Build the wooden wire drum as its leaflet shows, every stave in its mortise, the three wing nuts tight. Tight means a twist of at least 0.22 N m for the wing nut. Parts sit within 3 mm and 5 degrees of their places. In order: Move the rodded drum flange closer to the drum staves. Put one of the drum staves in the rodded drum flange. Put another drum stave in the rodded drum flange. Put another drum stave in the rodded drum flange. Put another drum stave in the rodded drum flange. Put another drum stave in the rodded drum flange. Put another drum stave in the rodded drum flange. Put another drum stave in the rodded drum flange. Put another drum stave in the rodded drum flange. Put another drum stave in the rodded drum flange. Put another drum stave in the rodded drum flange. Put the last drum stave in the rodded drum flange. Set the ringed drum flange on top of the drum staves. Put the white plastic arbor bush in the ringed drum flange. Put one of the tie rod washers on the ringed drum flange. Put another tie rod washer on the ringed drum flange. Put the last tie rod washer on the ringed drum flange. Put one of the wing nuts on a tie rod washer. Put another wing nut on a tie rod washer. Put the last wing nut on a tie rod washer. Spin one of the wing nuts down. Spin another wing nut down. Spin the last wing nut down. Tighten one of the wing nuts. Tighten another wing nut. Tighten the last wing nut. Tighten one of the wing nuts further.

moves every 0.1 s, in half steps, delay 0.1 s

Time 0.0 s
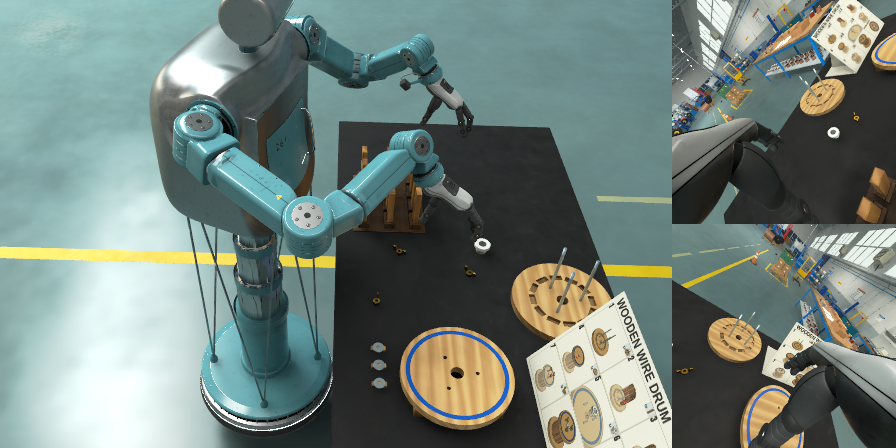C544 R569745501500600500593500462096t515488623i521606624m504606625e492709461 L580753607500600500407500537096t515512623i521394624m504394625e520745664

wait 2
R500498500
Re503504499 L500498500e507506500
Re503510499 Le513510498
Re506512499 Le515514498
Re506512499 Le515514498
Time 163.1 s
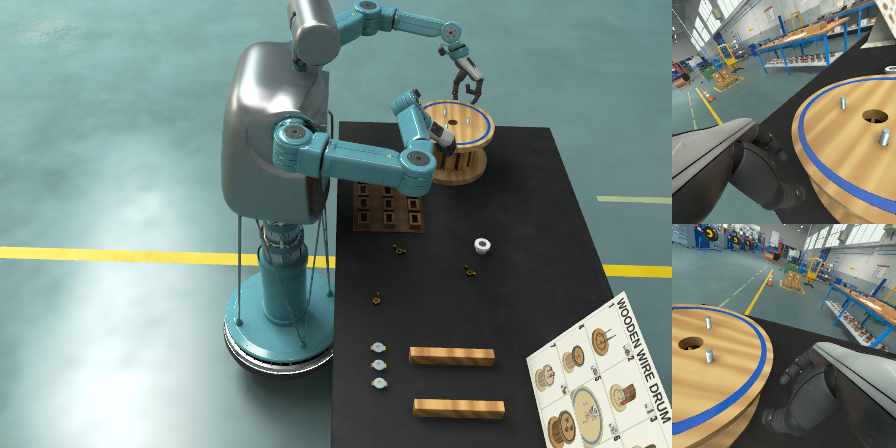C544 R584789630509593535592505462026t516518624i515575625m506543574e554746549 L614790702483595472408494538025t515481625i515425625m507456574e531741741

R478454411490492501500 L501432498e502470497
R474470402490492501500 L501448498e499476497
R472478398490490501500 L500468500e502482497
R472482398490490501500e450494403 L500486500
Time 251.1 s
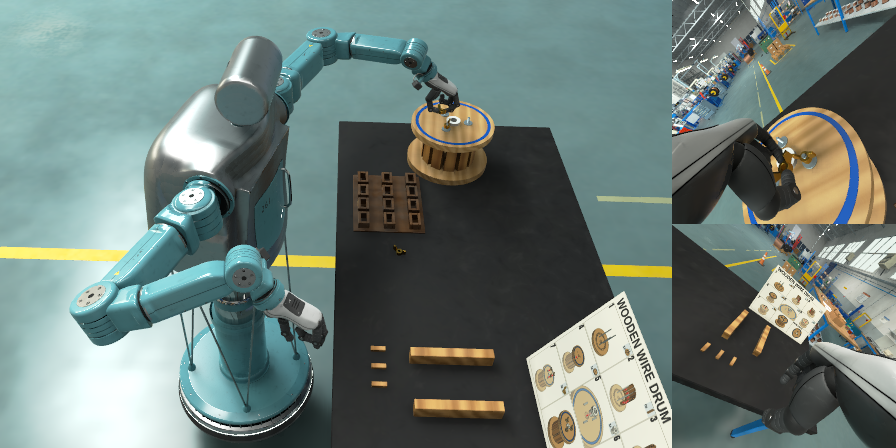C544 R490765438501600501596500471026t516518624i515575625m506543574e398739433 L589780665500600500400500491005t518468607i518440608m507455563e496738686

L522508563501494498500
L513510536
L507506516
hold
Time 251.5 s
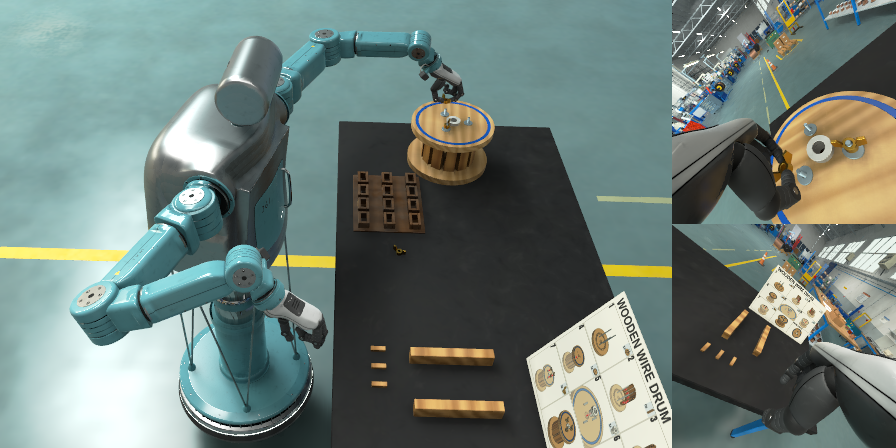C544 R490765438501600501596500471026t515518624i515575625m506543574e398739433 L594781679500600500401500486005t518468607i518440608m507455563e498738685

L500500500
hold
L498502499
L499510490
L500518486
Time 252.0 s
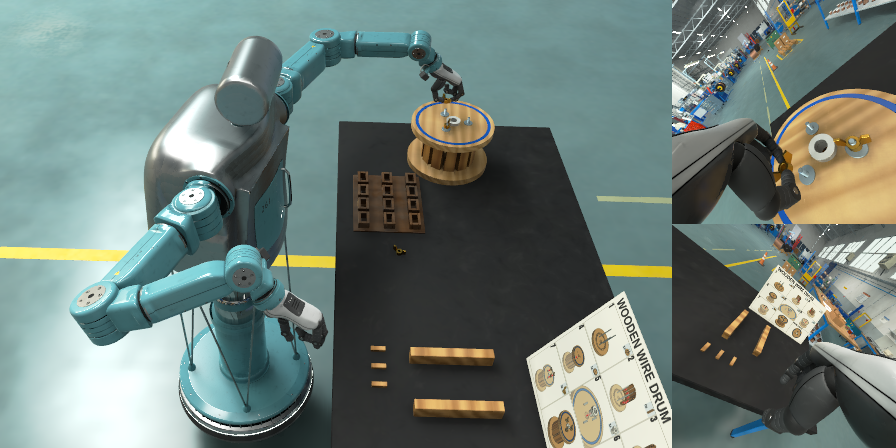C544 R490765438501600500596500471026t515518624i515575625m506543574e398739433 L594782680500600500401501486005t518468607i518440608m507455563e498739685

L500516488
L500512496
L501510498
L500508500
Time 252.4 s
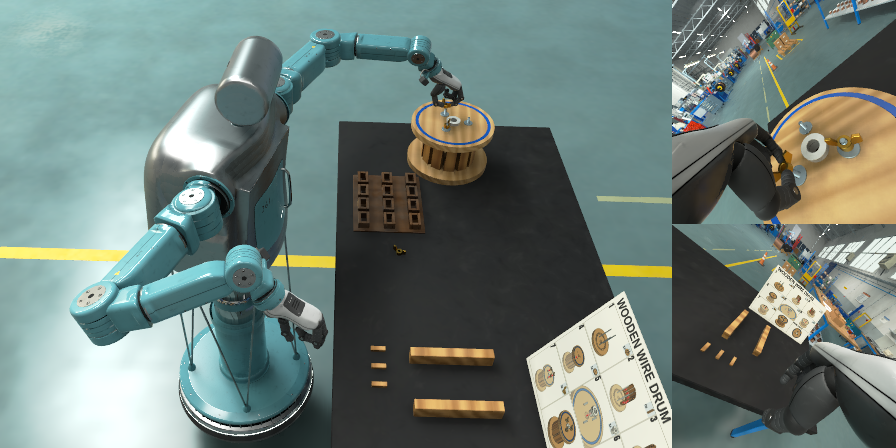C544 R490765438501600500596500471026t515518624i515575625m506543574e398739433 L595785678500600500401500486005t518468607i518440608m507455563e498739685

L500506500
L500506500499500502500
L500508500
L500510500
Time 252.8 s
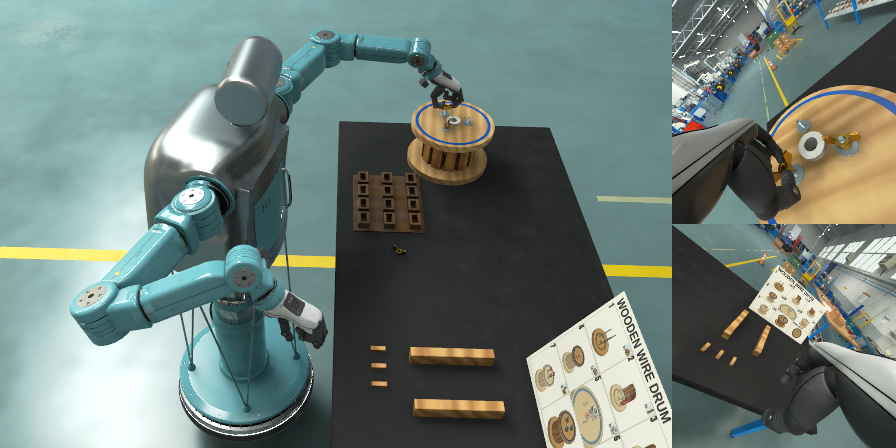C544 R490765438501600500596500471026t515518624i515575625m506543574e398739433 L595786678500600500401500486005t517468607i518440608m507455563e499739685

L498514499
L498514499
L498512499
L498510499
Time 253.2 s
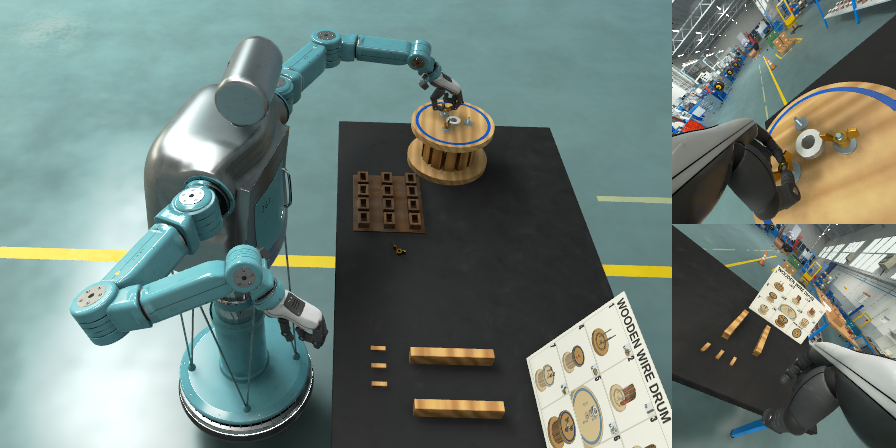C544 R490765438501600500596500471026t516518624i515575625m506543574e398739433 L595788678500600500401500486005t517468607i518440608m507455563e499739685

hold
hold
L498500499
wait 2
Lt500498499i501504498
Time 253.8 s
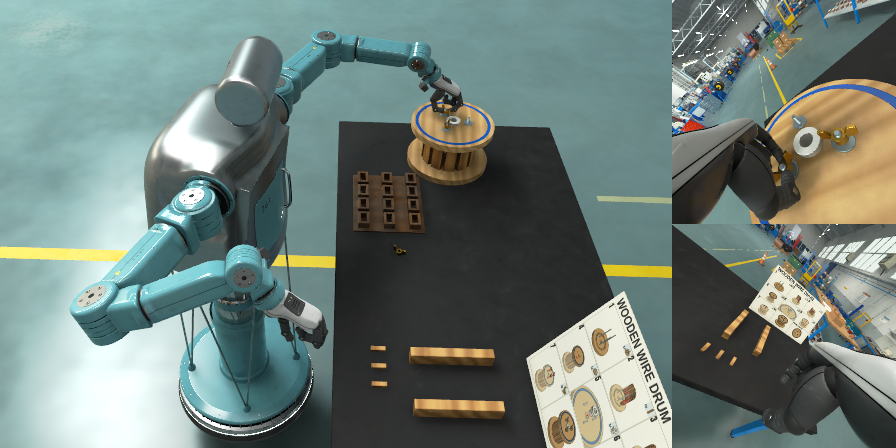C544 R490765438501600500596500471026t516518624i515575625m506543574e398739433 L595789678500600500401500486005t517468607i518440608m507455563e499740685

Lt500501500i500501500
Li500499500
Lt500502500i500498500
Lt500503500i500498499
Lt500503500i500497500
Lt500505500i499493500m500501504
Li499494500m500502507
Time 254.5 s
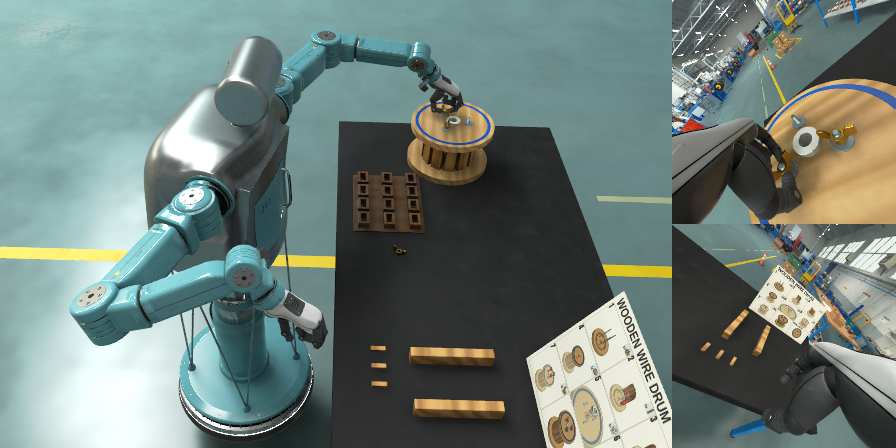C544 R490765438501600501596500471026t516518624i515575625m506543574e398739433 L594790678500600500401500486011t517472607i518436608m507455563e499740685

Lm500502507
Lm500500506
L500492500m500499504
L500480500m500500503
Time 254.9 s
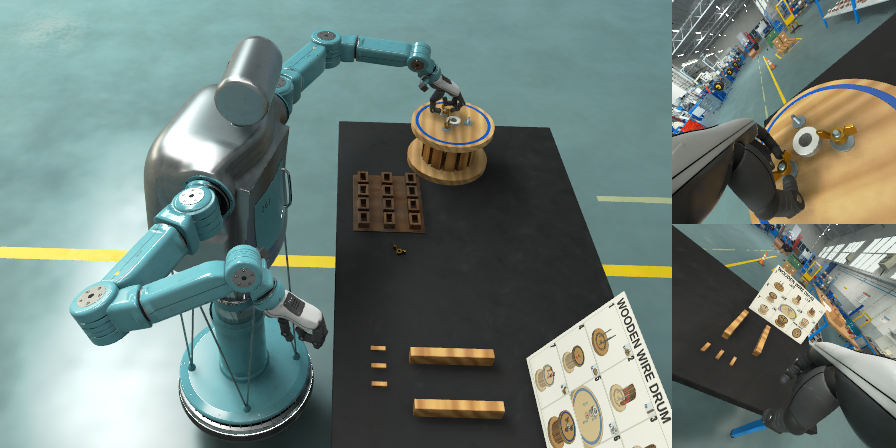C544 R490765438501600501596500471026t515518624i515575625m506543574e398739433 L594789678500600500401500486015t517475607i517431608m507457571e499739685

L500466500m499500502
L500456500i500501500
L500454500
L500462500
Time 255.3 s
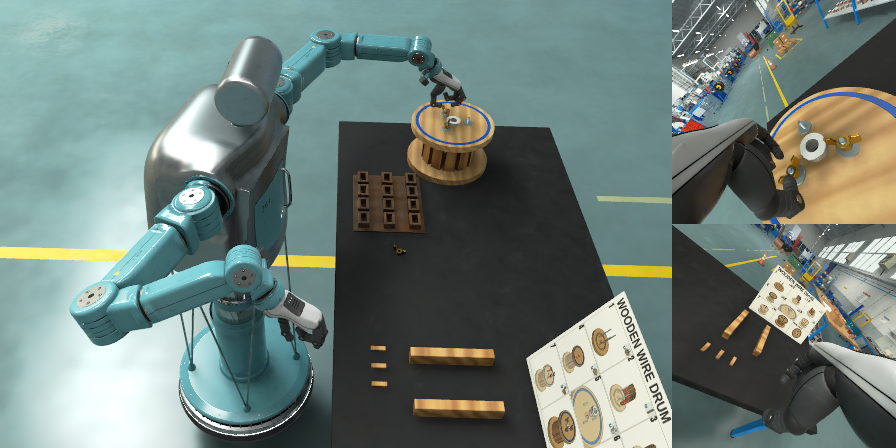C544 R490765438501600500596500471026t516518624i515575625m506543574e398739433 L594783678500600500401500486016t517475607i517431608m506457574e499739685

L500476500
hold
hold
hold
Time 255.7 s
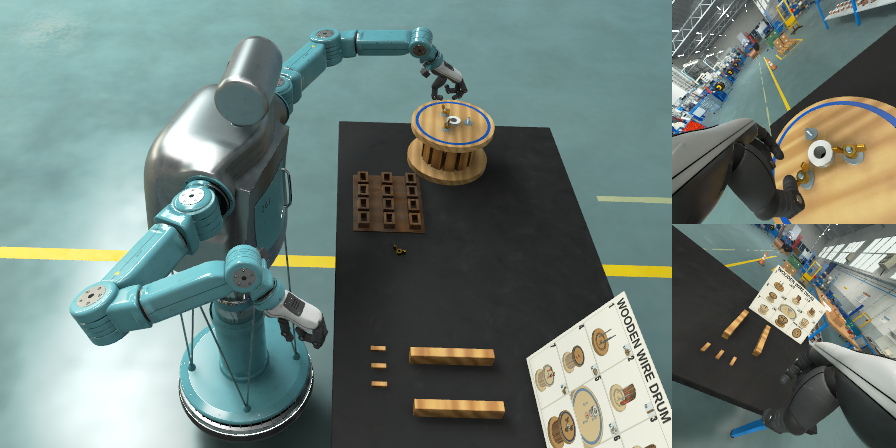C544 R490765438501600500596500471026t516518624i515575625m506543574e398739433 L594778678500600500401500486015t517475607i517432608m506457574e499738685

B501503500
L500500500 B501514500
B502528500
B503542501
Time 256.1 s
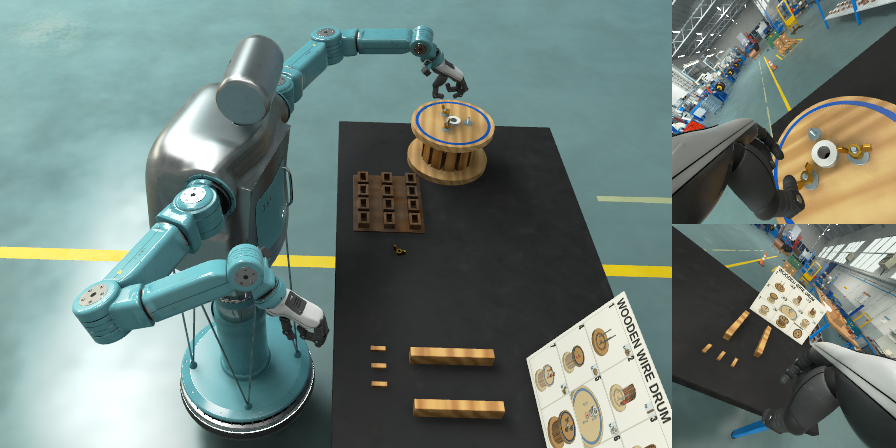C544 R491765441501600501596500471026t515518624i515575625m506543574e399739435 L596777680500600500401500486015t517475607i517432608m506457574e500738687

B504552501
B504557501
B504558501
B504555501
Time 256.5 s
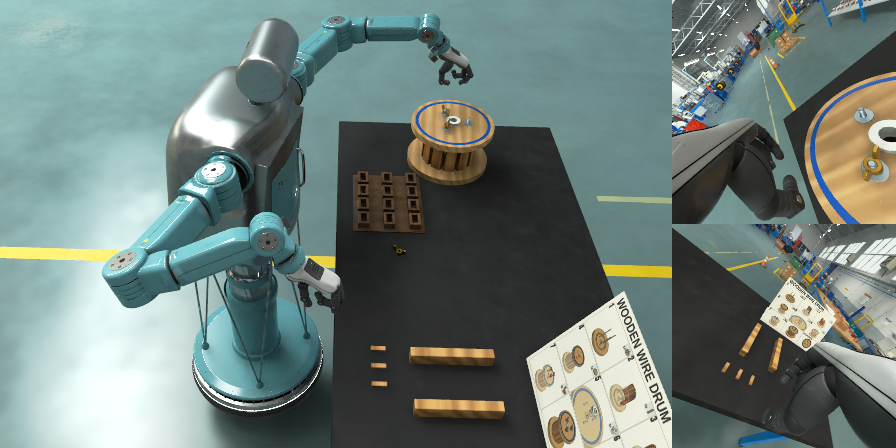C544 R500765464501600501596500471026t515518624i515575625m506543574e407739455 L604778703500600500401500486015t517475607i517432608m506457574e507738707

B504548501
B503537500
B502524500
B500510500
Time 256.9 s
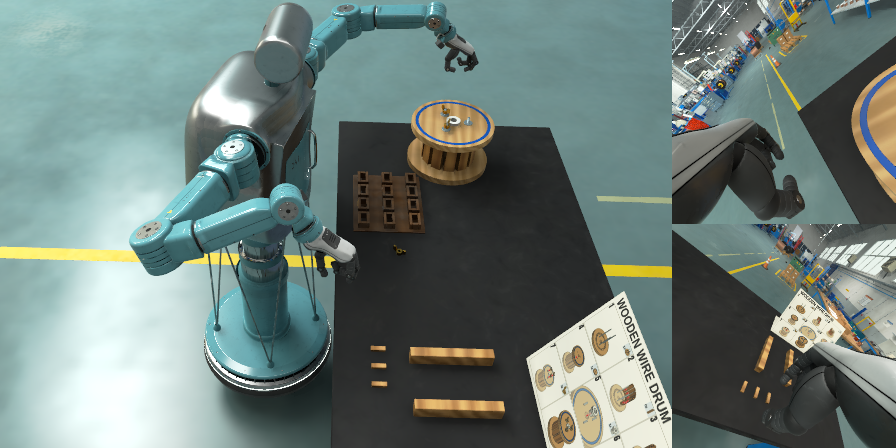C544 R508765483500600500596500471026t516518624i515575625m506543574e416739477 L611778723500600500401500486015t517475607i517432608m506457574e515738729

hold
hold
hold
hold
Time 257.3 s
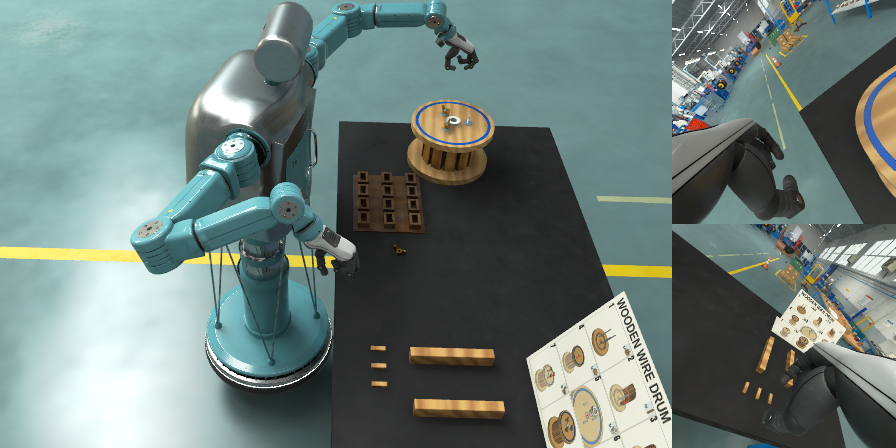C544 R507765483501600501596500471026t515518624i515575625m506543574e416739478 L610777723500600500401500486015t517475607i517432608m506457574e515738729

hold
hold
hold
hold
L492502479500508500500t500501500i500498500
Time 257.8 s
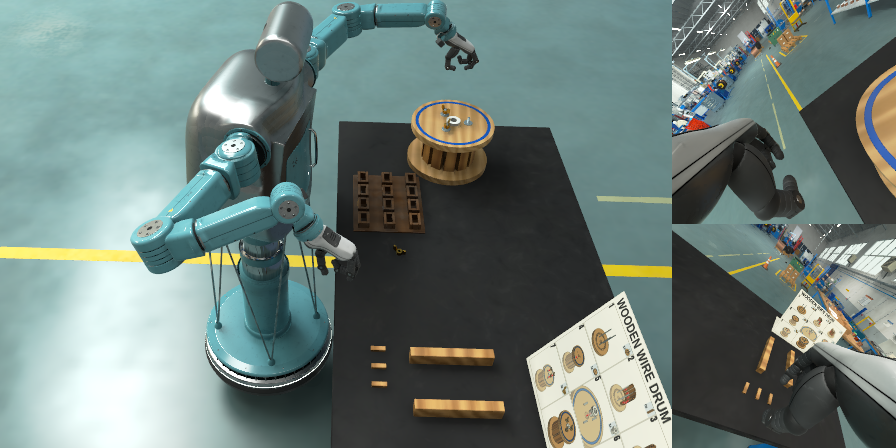C544 R508765483501600501596500471026t516518624i515575625m506543574e416739478 L611778723500600500401500486015t517475607i517432608m506457574e515738729

L483502452500516500500
L475502426500526500500
L469504410500532500500
L465506401500536500500
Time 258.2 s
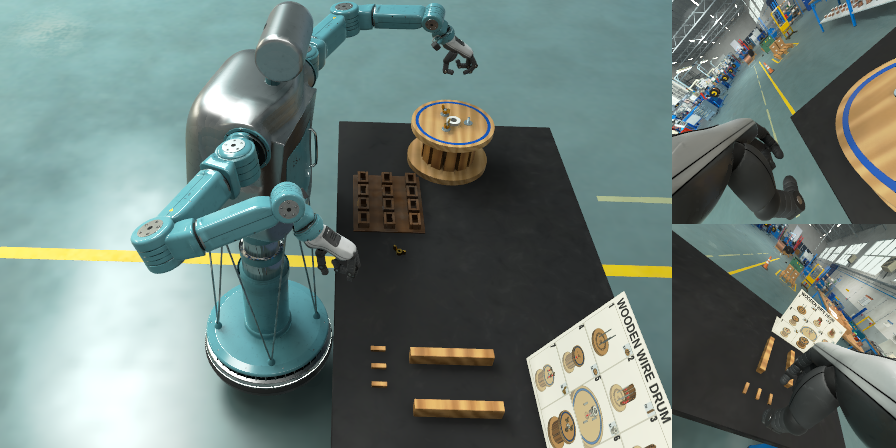C544 R508765483501600501596500471026t516518624i515575625m506543574e416739478 L607778712500600500400500499017t517476607i517430608m506457574e513738731

L463504397499536502500
L464504395499536502500
L464504395499536502500
L464506395499536502500
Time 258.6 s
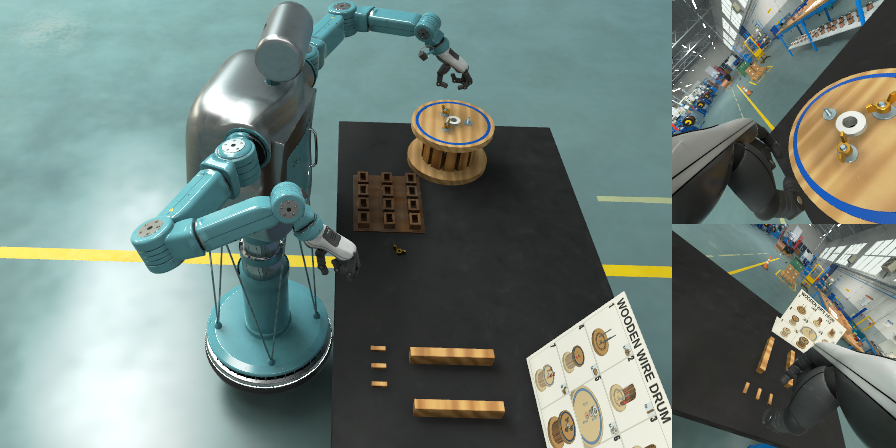C544 R508765483501600500596500471026t515518624i515575625m506543574e416739478 L600779693500600501402500522017t517476607i517430608m506457574e512738731

L464506395497538501500
L464506395498538499500
L465508396500536500500
L465512396499536502500e538498481
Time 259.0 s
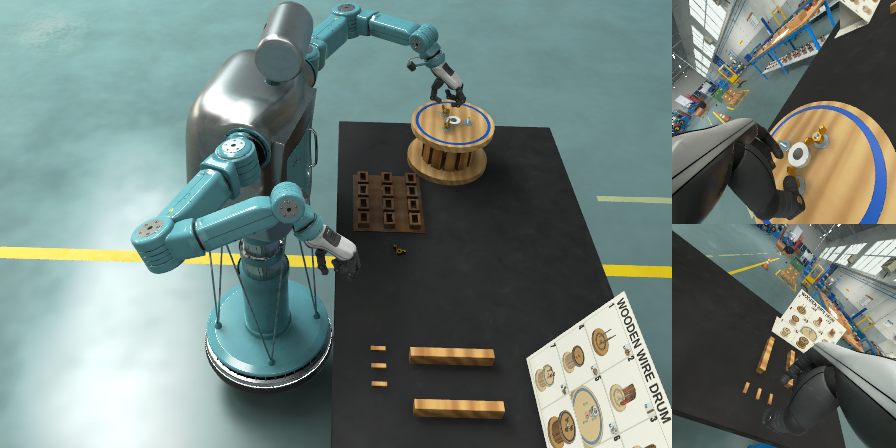C544 R508765483501600500596500471026t515518624i515575625m506543574e416739478 L592780671500600500412500547017t517476607i517430608m506457574e516739729

L464516398499536502500
L465522401500536500500
L465528401500536500500
L465532401497534501500
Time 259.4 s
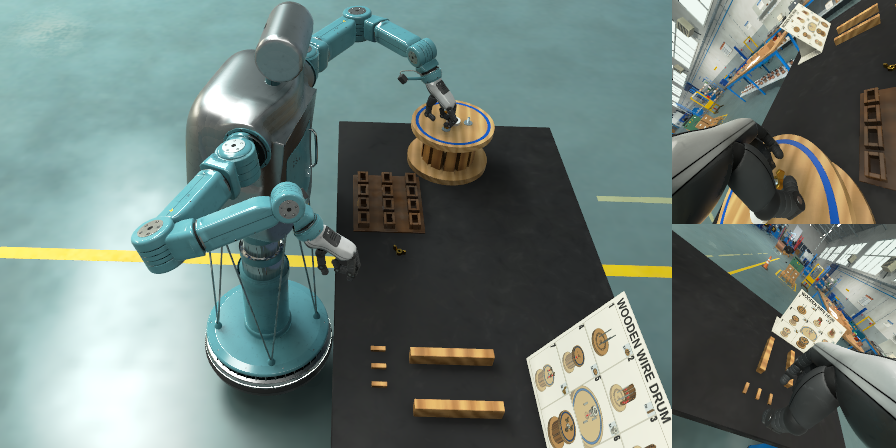C544 R508765483501600500596500471026t515518624i515575625m506543574e416739478 L584784647500600501429499571017t517476607i517430608m506457574e527740722

L465536401497534501500
L467540402500534500500
L467540402500534500500
L466540403500534500500e551516440
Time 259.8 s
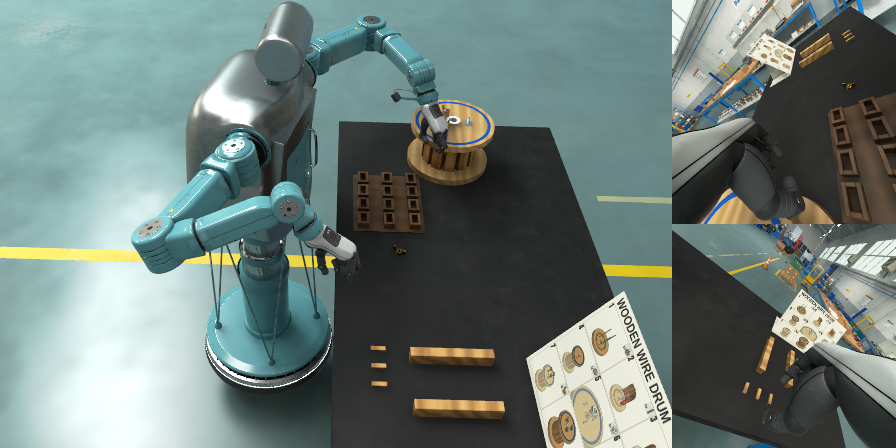C544 R508765483501600500596500471026t516518624i515575625m506543574e416739478 L577792626500600501449499586017t517476607i517430608m506457574e538744712

L466540403498534499500e549512436
L467538405498534499500e547518428
L466540403500534500500
L467540402500534500500
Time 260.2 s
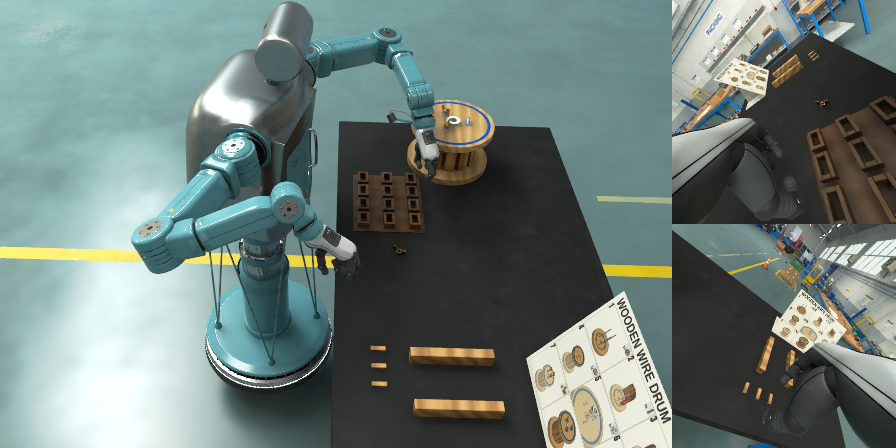C544 R508765483500600500596500471026t516518624i515575625m506543574e416739478 L570800606500600501472499596017t517476607i517430608m506457574e548748697

L467540402498534499500
L466538403497534501500
L465540405500534500500
L467540405500534500500e516522402
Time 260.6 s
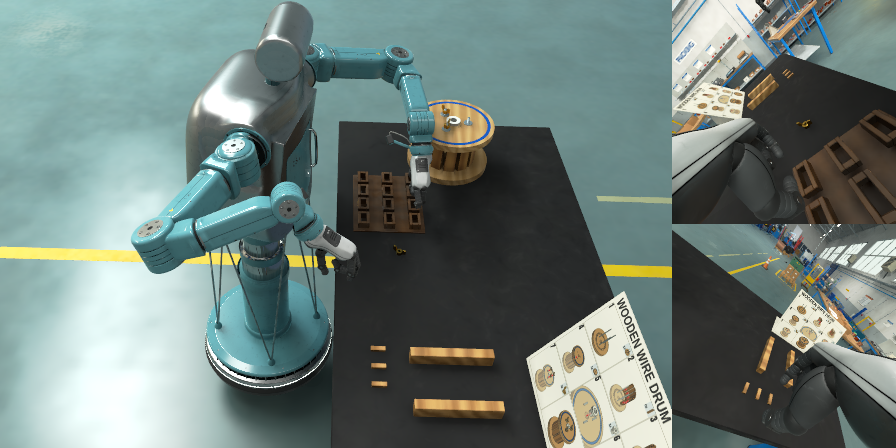C544 R508765483500600500596500471026t516518624i515575625m506543574e416739478 L564808588500600500493500600017t517476607i517430608m506457574e553752683

L467540405498532499500
L469538406498532499500
L469538413498530499500
L480536438498522499500
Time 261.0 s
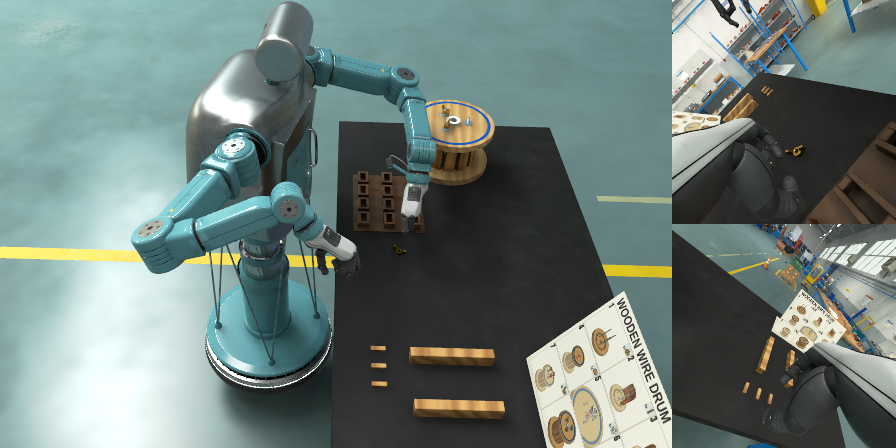C544 R508765483500600500596500471026t516518624i515575625m506543574e416739478 L556817566500600501520499598017t517476607i517430608m506457574e554760657

L488532467500512500500
L496520488
hold
hold
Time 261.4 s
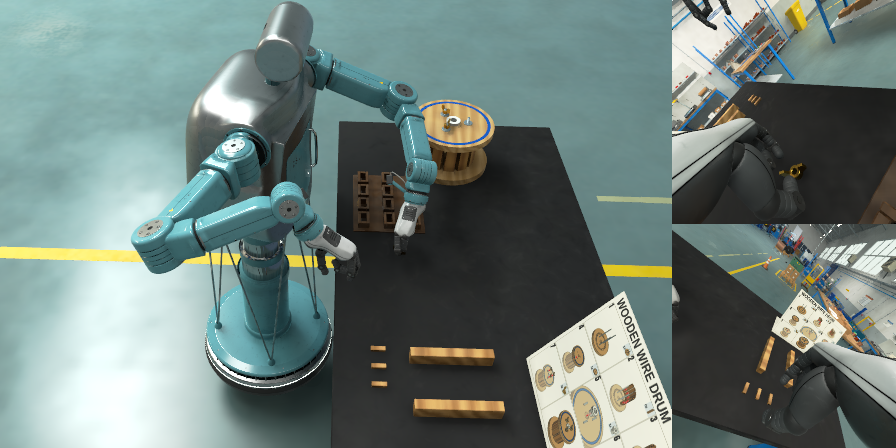C544 R508765483501600500596500471026t516518624i515575625m506543574e416739478 L554822559500600501528499596017t517476607i517430608m506457574e553763651

hold
L499512497
L500524496
L499530497
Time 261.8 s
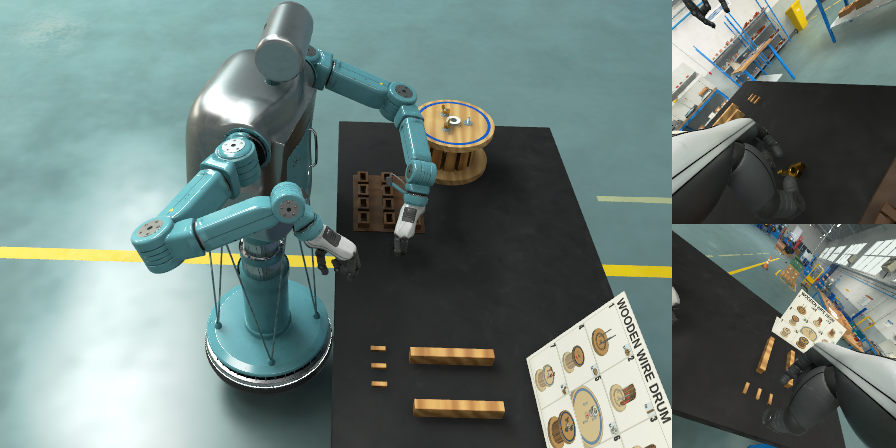C544 R508765483501600500596500471026t516518624i515575625m506543574e416739478 L553824559500600500528500596017t517476607i517430608m506457574e553763651

L500526500500498500500
L500516500
L500508500
L500506500
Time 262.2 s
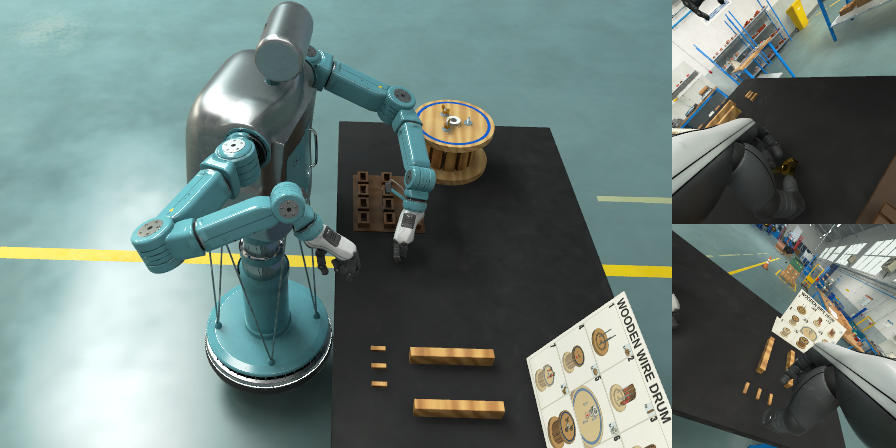C544 R508765483501600500596500471026t516518624i515575625m506543574e416739478 L553828559500600500527500596017t517476607i517430608m506457574e551766650

Lm501499501
hold
hold
hold
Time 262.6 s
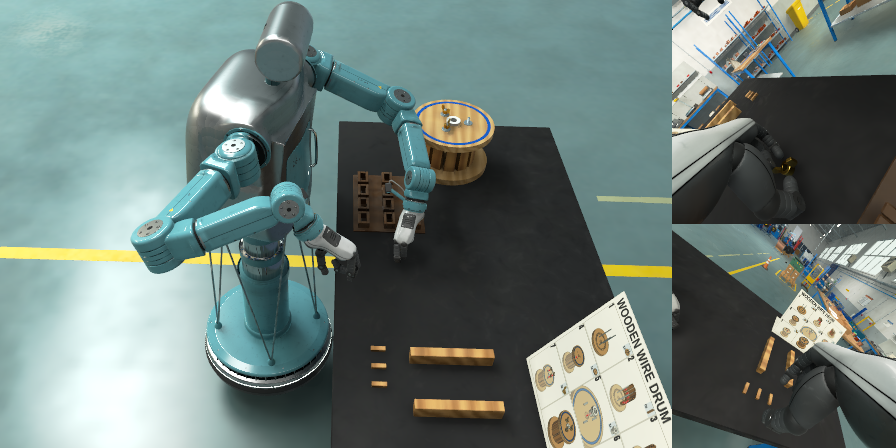C544 R508765483501600500596500471026t515518624i515575625m506543574e416739478 L554828558500600500527500596018t517476607i517430608m507456573e551766650

Lt500495500i500505500
hold
Li500505500
Li501505500
Lt500499500i501505500
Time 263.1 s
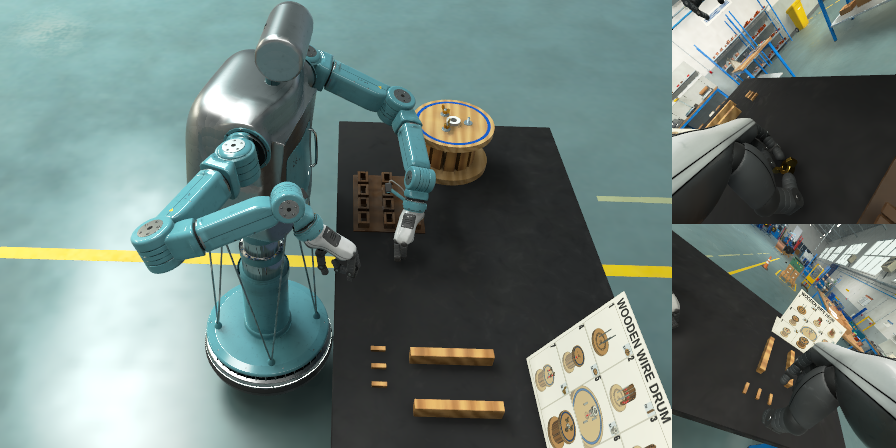C544 R508765483501600500596500471026t515518624i515575625m506543574e416739478 L554828558500600500527500596011t517472607i517434608m507456573e551766650

Lt501498500i501505500
Lt500497500i500505500
Lt500496500i500505500
Lt500500499i500501499
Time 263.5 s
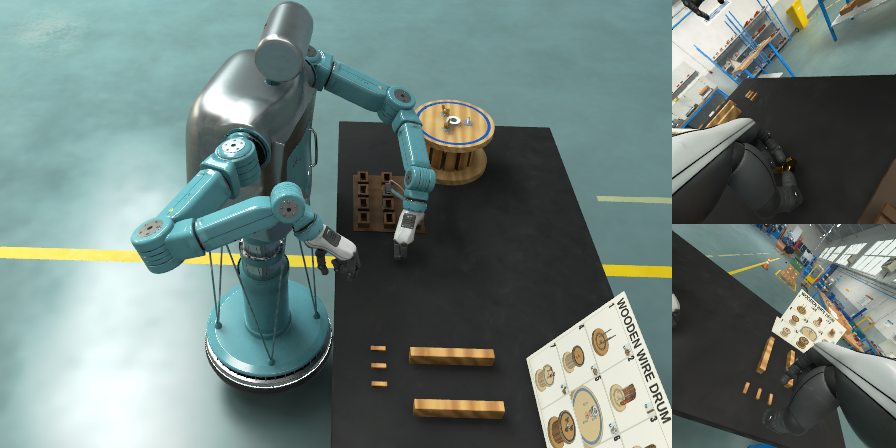C544 R508765483501600500596500471026t516518624i515575625m506543574e416739478 L554828558500600500527500596006t518469607i518441609m507456573e551766650

Lt501498498i501503497m499500499
Lt501496497i501505496m500500497
Lm500500497
L500490504i501505498m500500497
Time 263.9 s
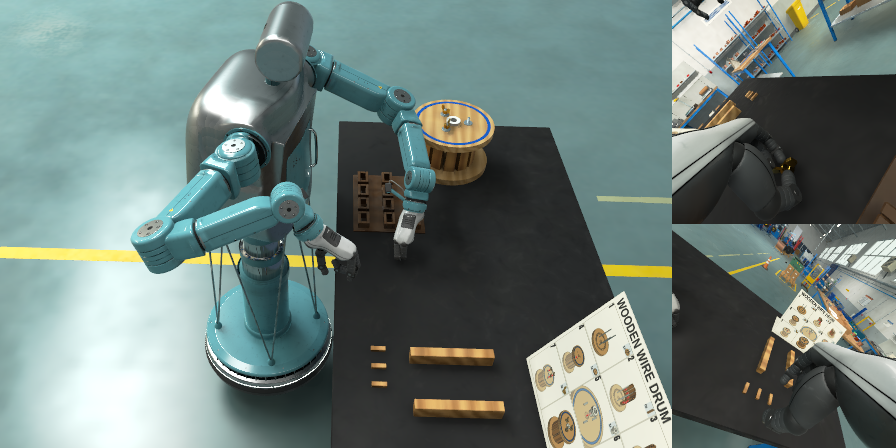C544 R508765483501600501596500471026t515518624i515575625m506543574e416739478 L554829559500600500527500596005t518468606i518441607m506456571e551766650

L502470508m500500497e510474514
L515450526498494499500m500500497e517466534
L532446555500486500500t499497498m500500497e516466562
L546448578500480500500e512468583
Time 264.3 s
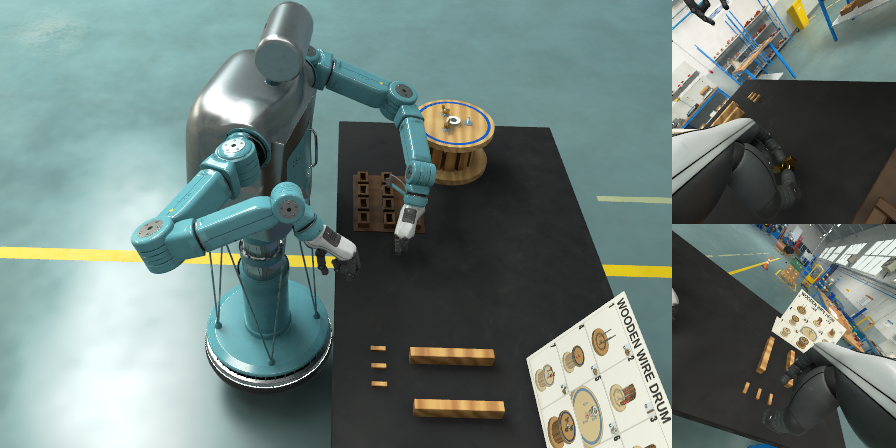C544 R508765483501600501596500471026t515518624i515575625m506543574e416739478 L555822562501600500524500597004t518468606i518440608m507456567e554761657

L550452587500478500500m500500497e508468590
L549454589500478500500e501470590
L549454589502478501500e494470586
L549452589501478503500i501506497m500499498e489470583
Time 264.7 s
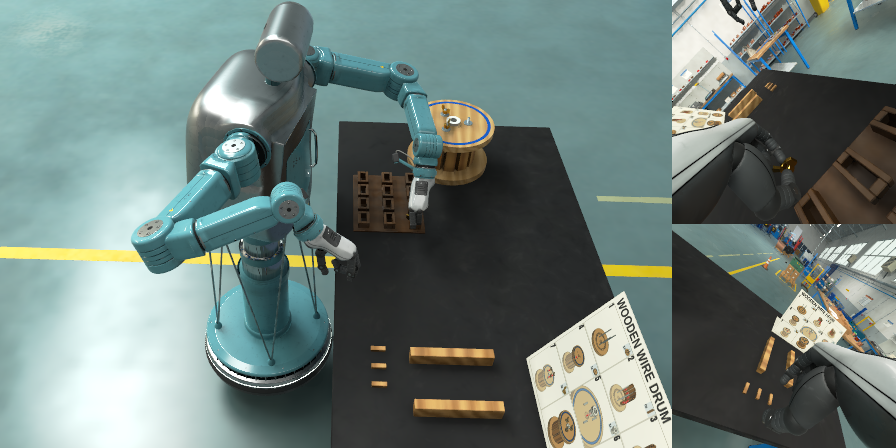C544 R508765483501600501596500471026t515518624i515575625m506543574e416739478 L566812580501600500508500600004t518468606i518440608m507456564e554754676

L549454589499478502500e485472578
L549454589500480500500e480472575
L550454590502480501500
L550454590502478501500
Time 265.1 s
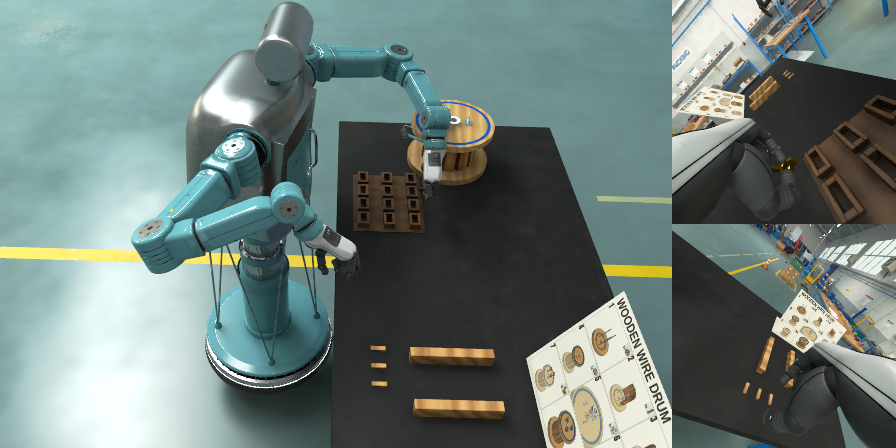C544 R508765483501600501596500471026t516518624i515575625m506543574e416739478 L576802599500600500493500600005t518468606i518440608m507455563e550748692

L550454587502478501500
L550452587500478500500
L549454589500478500500
L550454590500478500500e474474543
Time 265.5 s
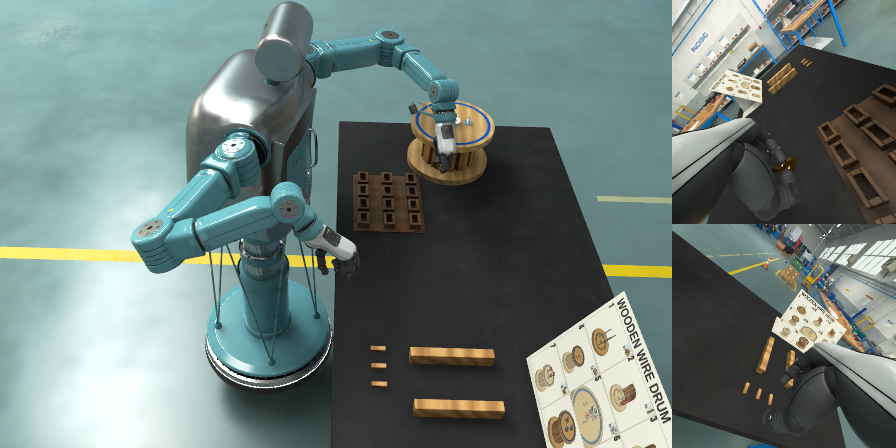C544 R508765483501600501596500471026t515518624i515575625m506543574e416739478 L586792618500600500477500597005t518468606i518440608m507455563e544745704

L550454590502478501500
L550458590502478501500
L551468593501476498500
L554476595501476498500
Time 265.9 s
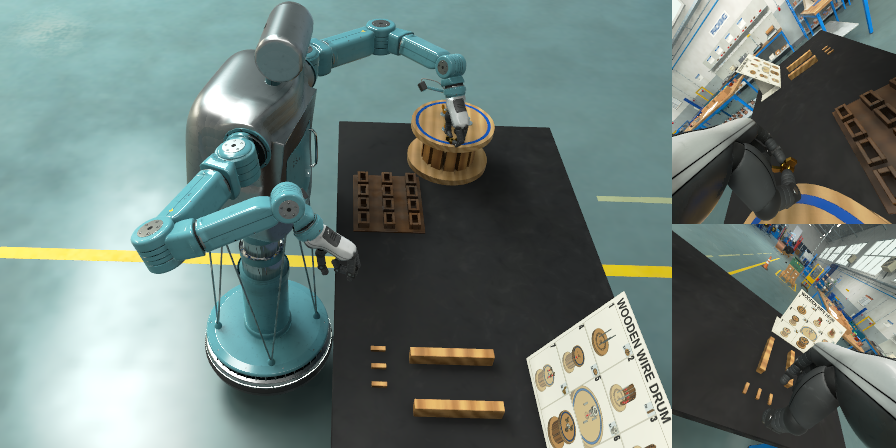C544 R508765483501600501596500471026t515518624i515575625m506543574e416739478 L597783637500600500462500592005t518468606i518440608m507455563e539741711

L553484596500476500500
L554488595500476500500
L552492595502476501500
L545496579502480501500e495494504
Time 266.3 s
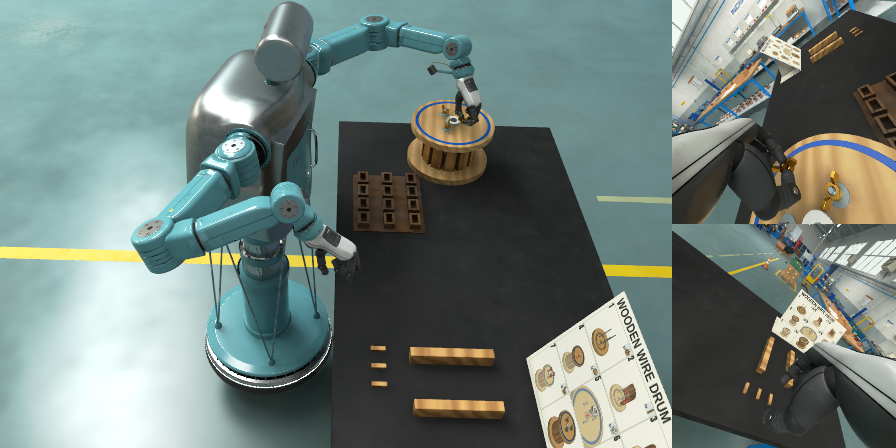C544 R508765483501600501596500471026t515518624i515575625m506543574e416739478 L607780654500600500448500585005t518468606i518440608m507455563e536740714

L533504558501486498500e495494504
L519508533501492498500
L507508516
hold
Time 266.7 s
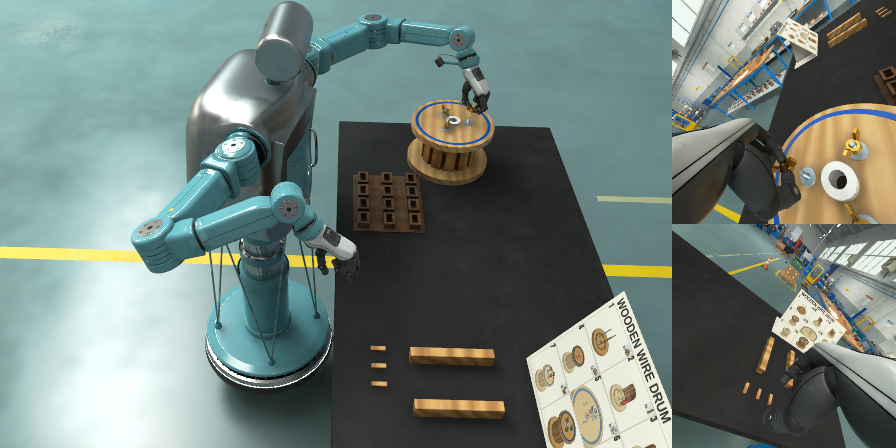C544 R508765483501600501596500471026t515518624i515575625m506543574e416739478 L614780667500600500439500579005t518468606i518440608m507455563e536740715

hold
hold
L493508493500500496500
L488518488498500492500
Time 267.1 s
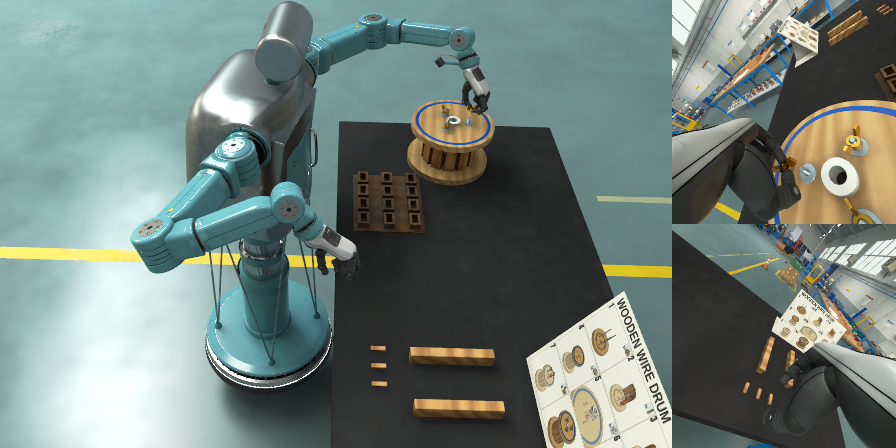C544 R508765483501600501596500471026t516518624i515575625m506543574e416739478 L614781668500600500439500579005t518468606i518440608m507455563e536740715

L491520492
L497514498
L498510499
L498508499
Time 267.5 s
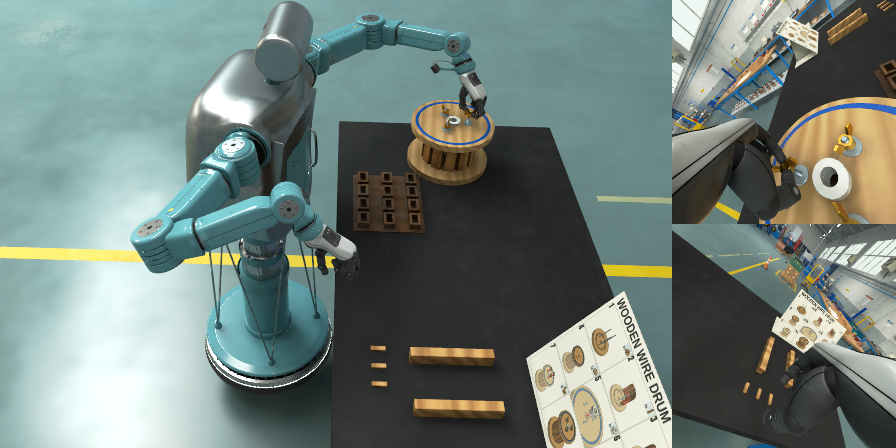C544 R508765483501600501596500471026t515518624i515575625m506543574e416739478 L612784666504600499439503579005t518468606i518440608m507455563e533741717

L500506500
L500506500
L501508498
L501510498
